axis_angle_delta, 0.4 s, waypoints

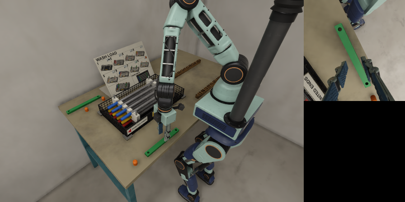R 163 306 69, 0 0 -100, -98 20 0, 41. Base. Camera -180 715 752, 55 -52 -65, -70 -71 -1

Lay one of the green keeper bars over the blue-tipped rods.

position: 0.0 0.1 -2.4; rotation: -0.01 0.00 1.00 10.0
base: 0.0 0.0 0.0
